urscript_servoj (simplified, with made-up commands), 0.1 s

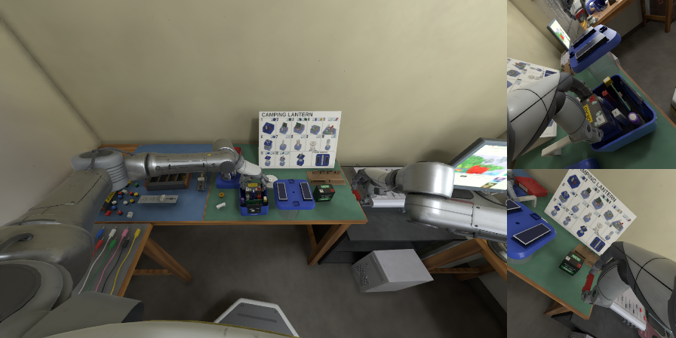R joints 48 86 -73 135 33 -51 72, 542 -312 183, 0 0 -100, 98 20 0, 23, tips 14 24 134, 17 76 136, 7 49 68, -12 47 60. L joints 56 48 -71 106 77 -45 -14, 596 77 79, 0 1 -100, -20 98 1, 64, tips 12 -10 134, 26 -91 135, 7 -91 135, -11 -44 65. Torso joints 786. Base. Head 8 46. Camera 137 10 683, 69 10 -72, 14 -99 0
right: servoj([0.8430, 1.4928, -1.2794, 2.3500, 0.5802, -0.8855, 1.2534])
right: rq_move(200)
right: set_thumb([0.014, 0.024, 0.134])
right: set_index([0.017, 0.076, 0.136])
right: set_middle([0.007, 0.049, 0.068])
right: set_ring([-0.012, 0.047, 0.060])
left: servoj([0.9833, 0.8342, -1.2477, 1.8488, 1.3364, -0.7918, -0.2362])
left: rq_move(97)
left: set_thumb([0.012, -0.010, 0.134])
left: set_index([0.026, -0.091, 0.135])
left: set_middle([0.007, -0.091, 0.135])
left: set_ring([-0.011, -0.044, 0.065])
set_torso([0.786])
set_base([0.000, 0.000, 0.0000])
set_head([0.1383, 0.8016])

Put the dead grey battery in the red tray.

right: servoj([0.8416, 1.4937, -1.2792, 2.3513, 0.5778, -0.8851, 1.2547])
right: rq_move(236)
right: set_thumb([0.014, 0.037, 0.131])
right: set_index([0.017, 0.063, 0.132])
right: set_ring([-0.011, 0.046, 0.060])
left: servoj([1.0178, 0.8639, -1.2223, 1.8949, 1.3640, -0.8268, -0.2071])
left: rq_move(134)
left: set_thumb([0.014, -0.038, 0.130])
left: set_index([0.025, -0.076, 0.134])
left: set_middle([0.006, -0.077, 0.132])
left: set_ring([-0.011, -0.045, 0.063])
set_base([0.000, 0.000, 0.0001])
